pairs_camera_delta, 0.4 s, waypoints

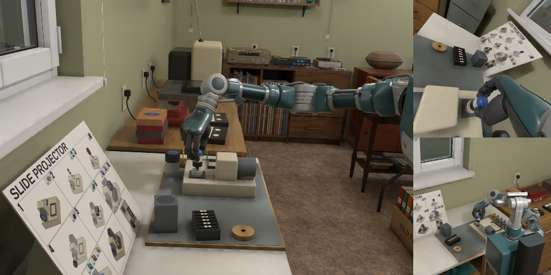R -26 53 1239, -5 95 29, -51 23 -83, 19, tips 15 29 124, 24 63 125, 7 64 125, -10 43 56, -22 41 51. Camera 555, 4 -95 -31

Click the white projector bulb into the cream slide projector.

position x=+0 y=+10 z=+3 rotation rx=+0.0 ry=+0.1 rz=-0.4 grip=-15 thumb thumb_x=+5 thumb_y=+30 thumb_z=-12 index index_x=-3 index_y=-16 index_z=-6 middle middle_x=-2 middle_y=-15 middle_z=-7 ring ring_x=+0 ring_y=-1 ring_z=+0 little little_x=+0 little_y=+0 little_z=+0
